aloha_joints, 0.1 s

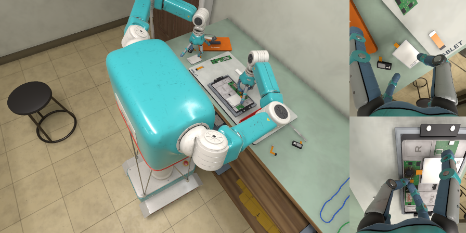R joints 78 15 -61 71 -107 97 109, 490 -12 46, -2 -2 -100, -74 67 0, 2, tips 0 -7 123, 84 0 118, 0 8 124, -83 0 119. L joints 66 77 -67 116 -91 83 -34, 410 335 64, -1 1 -100, 5 -100 -1, 55, tips 0 34 123, 96 0 109, 0 -34 123, -97 0 108. Torso joints 402. Base. Camera -171 -426 889, 27 44 -85, 88 -48 3
[1.150, 1.346, -1.164, 2.022, -1.595, 1.441, -0.591, 0.43, 0.000, 0.034, 0.123, 0.096, 0.000, 0.109, 0.000, -0.034, 0.123, -0.097, 0.000, 0.108, 1.357, 0.270, -1.072, 1.233, -1.862, 1.692, 1.898, 0.02, 0.000, -0.007, 0.123, 0.084, 0.000, 0.118, 0.000, 0.008, 0.124, -0.083, 0.000, 0.119, 0.402, 0.000, 0.000, 0.000]

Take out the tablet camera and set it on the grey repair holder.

[1.150, 1.346, -1.164, 2.023, -1.596, 1.441, -0.590, 0.43, 0.000, 0.034, 0.123, 0.095, 0.000, 0.109, 0.000, -0.034, 0.123, -0.097, 0.000, 0.108, 1.364, 0.275, -1.068, 1.239, -1.860, 1.700, 1.901, 0.00, 0.000, 0.022, 0.099, 0.080, 0.000, 0.120, 0.000, -0.030, 0.084, -0.085, 0.000, 0.117, 0.402, 0.000, 0.000, 0.000]
